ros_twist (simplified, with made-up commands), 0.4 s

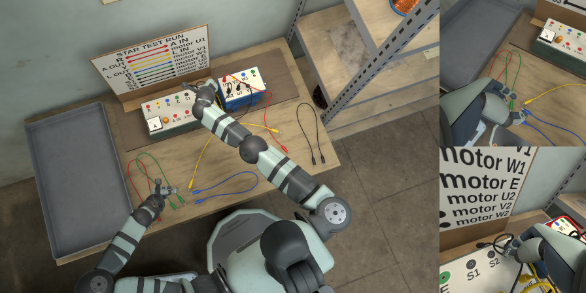R 718 -156 960, 36 26 -90, 31 -94 -15, 0, tips 13 34 105, 14 43 105, 5 37 56, -8 34 51. L 428 150 1010, -7 -75 -65, -56 -51 65, 18, tips 12 -18 104, 13 -61 105, 6 -36 62, -8 -34 55. Base. Camera 206 81 2268, 20 -13 -97, -54 -84 0

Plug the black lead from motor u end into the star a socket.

right_twist: {linear: {x: 0.004, y: 0.000, z: 0.014}, angular: {x: 0.00, y: 0.00, z: 0.00}}
right_gripper: {position: 0.000}
right_thumb: {thumb_x: 0.000, thumb_y: 0.000, thumb_z: 0.000}
right_index: {index_x: 0.000, index_y: 0.000, index_z: 0.000}
right_middle: {middle_x: 0.000, middle_y: 0.000, middle_z: -0.006}
right_ring: {ring_x: 0.000, ring_y: 0.003, ring_z: -0.005}
left_twist: {linear: {x: 0.000, y: 0.000, z: 0.000}, angular: {x: 0.00, y: 0.00, z: 0.00}}
left_gripper: {position: 0.018}
left_thumb: {thumb_x: 0.000, thumb_y: 0.000, thumb_z: 0.000}
left_index: {index_x: 0.000, index_y: 0.000, index_z: 0.000}
left_middle: {middle_x: 0.000, middle_y: 0.000, middle_z: 0.000}
left_ring: {ring_x: 0.000, ring_y: 0.000, ring_z: 0.000}
cmd_vel: {linear: {x: 0.000, y: 0.000}, angular: {z: 0.000}}
